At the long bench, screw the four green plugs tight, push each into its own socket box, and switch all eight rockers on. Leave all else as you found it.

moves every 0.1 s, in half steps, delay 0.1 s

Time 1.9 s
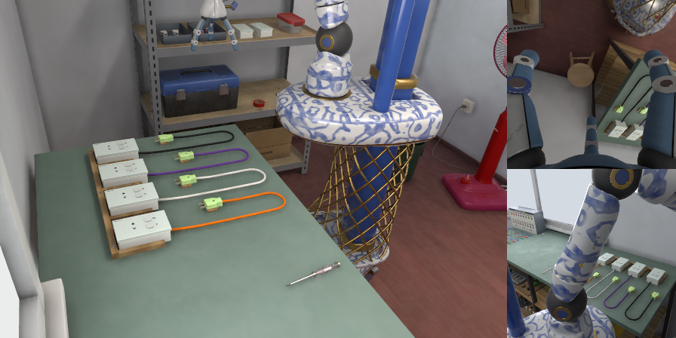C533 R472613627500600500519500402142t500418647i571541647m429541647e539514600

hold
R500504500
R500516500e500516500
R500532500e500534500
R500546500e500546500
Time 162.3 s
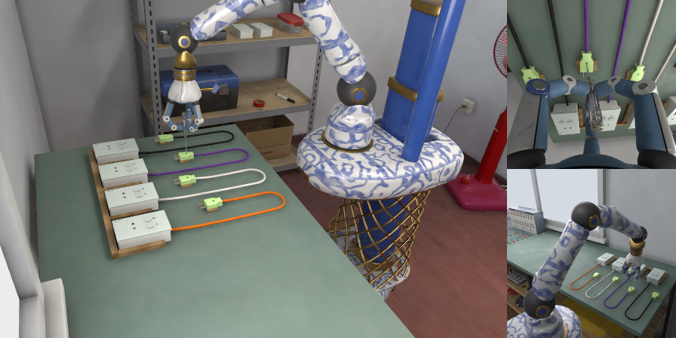C533 R459645526499599489483489402008t500489631i509507631m489507631e532548547

R501504498500546500500t499507496
R500504500t499507496
R500504500501504498500t499507496
Rt499507496
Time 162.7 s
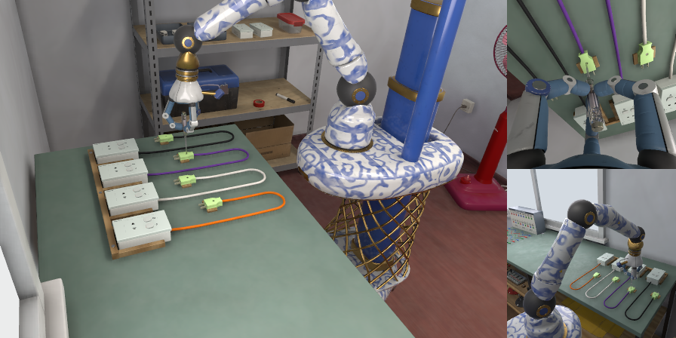C533 R459645526495599490452489413008t500489631i509507631m489508631e534547545

R500504500t499507496
R500504500500504500500t499507496
R500506500500528500500t499507496
R500508500500554500500t499507496
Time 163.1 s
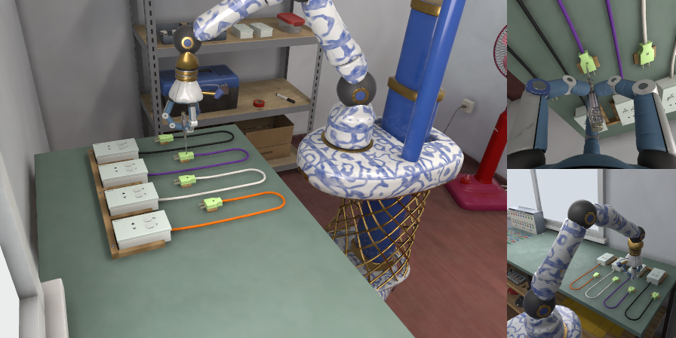C533 R459645526495599490449489415008t500489631i509507631m489508631e534547544

R501508498500566500500t499507496
R500508500500568500500t499507497
R500506500500570500500t499507497i479494482
R500506500500566500500t499507497
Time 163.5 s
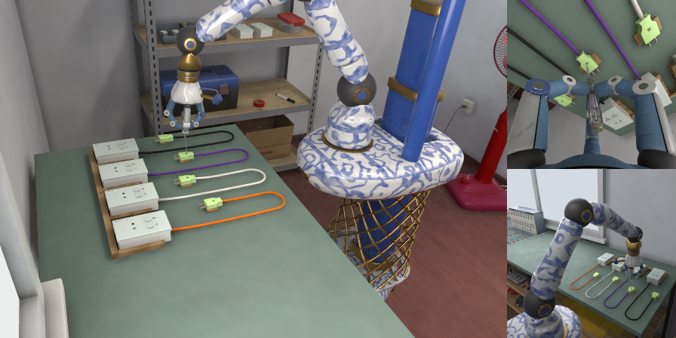C533 R459645526491599494416489446008t500489631i509507631m489508631e536546540

R500506500500542500500t499507497
R500506500500518500500t499507497
Rt499507497
Rt499507497
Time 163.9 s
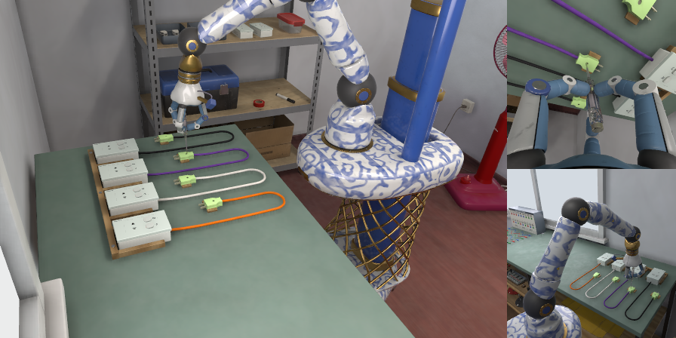C533 R459645526490599496406489469008t500489631i509507631m489508631e537546539

Rt499506497i480494484m522491480
R500502500t499504498i484495488m519493484
R500500500t499503499i486496491m517494487
Rt499502499i488497492m515495489
R499500502t499502500i490497494m513495491
Ri491497494m512495492
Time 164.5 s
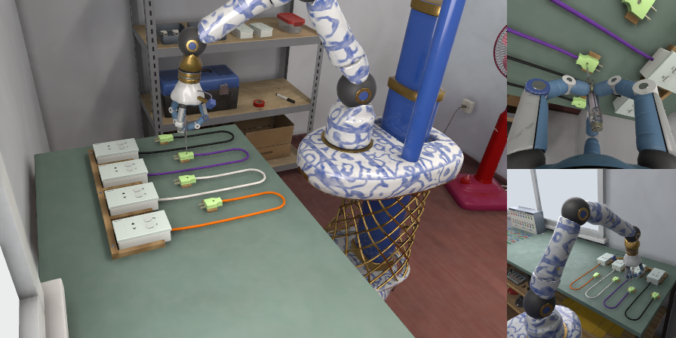C533 R459645526490599496406489469009t500488631i510507631m489508631e537546539

R500500500t499501500i491498495m511496493
Ri493499496m509496494
Rt500501500i494499497m507497495
Rt499500500i495499497m506497496
R499500502502500494500i496499498m505497497
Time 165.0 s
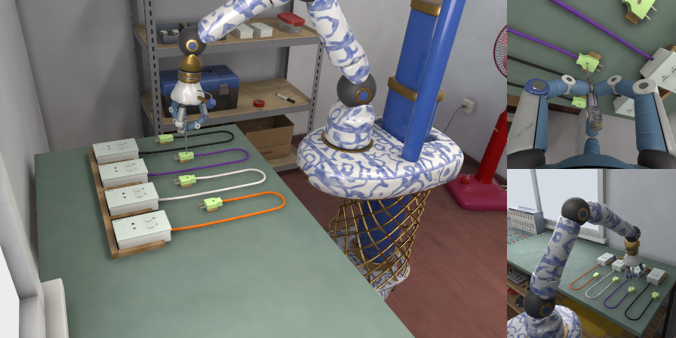C533 R459645526490599496406489469009t500488632i510506631m489508632e537546539

R497502501504500489500i497500498
R497502501507500486500i497500499m504498498
R499502502507500487500
R499502502503500491500i498500499
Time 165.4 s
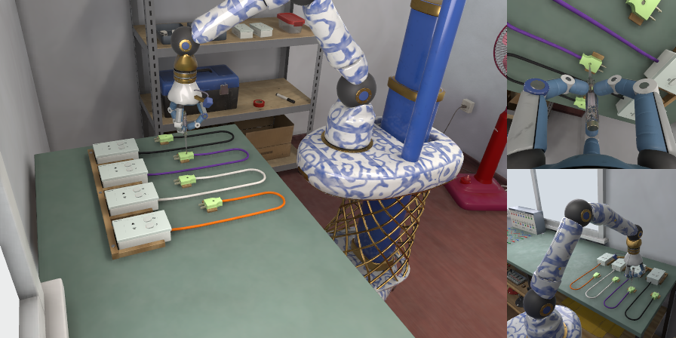C533 R459645526498600500405498469010t500487632i510506631m488507632e533548537

hold
hold
hold
Rt500505497i492498496m509495494
Rt500510493i485494490m515491488
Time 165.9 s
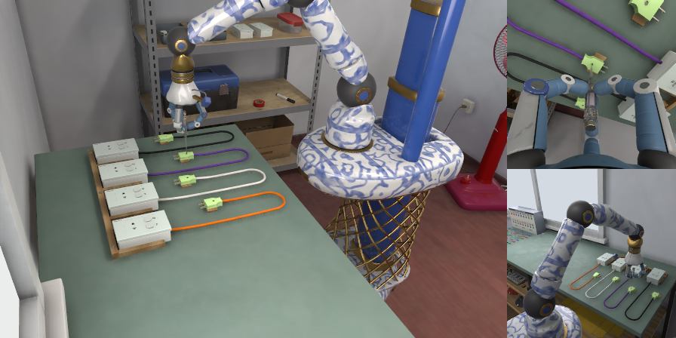C533 R459645526500600500405500469010t500487632i511506631m489507632e532549537

Rt500515489i480490483m521488481
hold
hold
R500494500
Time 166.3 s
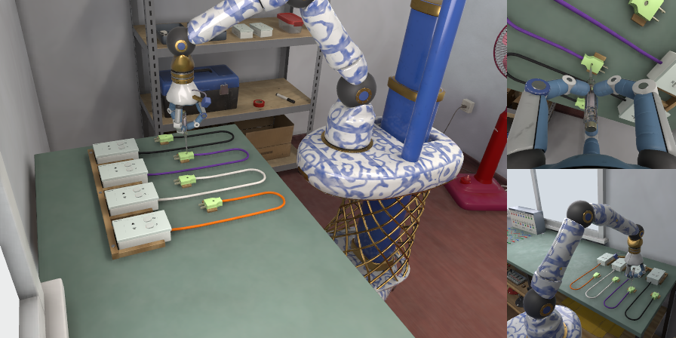C533 R459645526500600500405500469008t500489631i510506631m488507631e532549537

R500488500500494500500
R498488499500462500500
R498492499502428501500
R495496502502412501500
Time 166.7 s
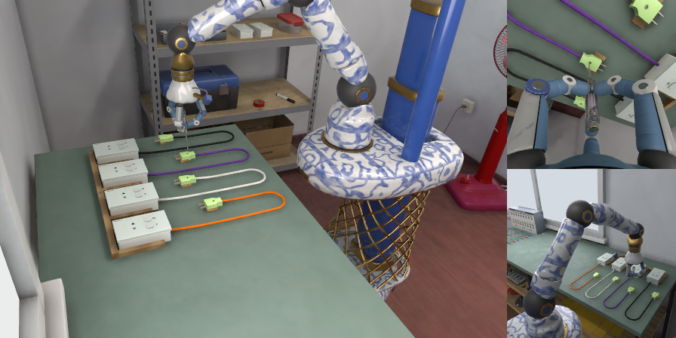C533 R459644526500600500412500452008t500489631i509506631m488507631e532549539

R495498502500410500500
R495500502500408500500
R497502503499406502500
R497504503499408502500
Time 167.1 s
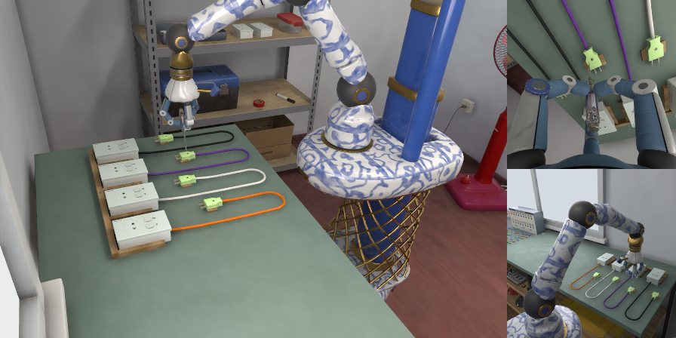C533 R458643527499600501460500408008t500489631i509506631m488507631e531549543

R497504503499414502500t500513491i480490482m522489480
R499502502500446500500
R500500500500480500500
hold
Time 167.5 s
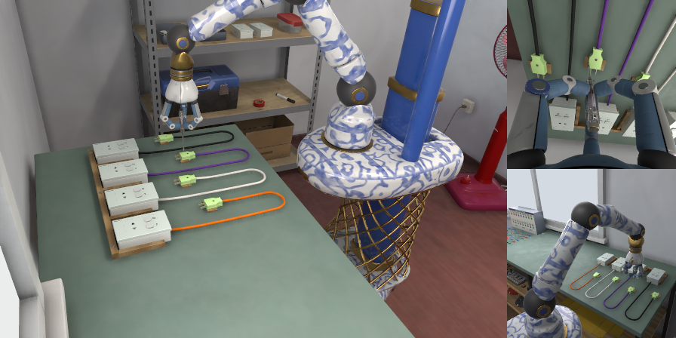C533 R457644527498600499507500400008t500489631i509506631m489507631e531549545

hold
R502498501498500499500
R502498501494500498500
R502500501493500495500
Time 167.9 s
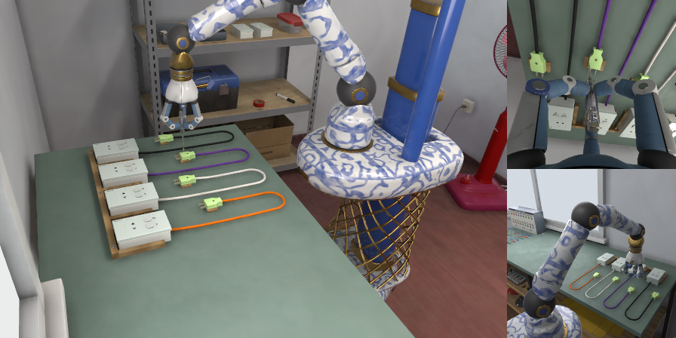C533 R458644527498600499509499400008t500489631i509506631m489507631e531549546

R501500503495500496500
hold
R502498501498500499500
hold
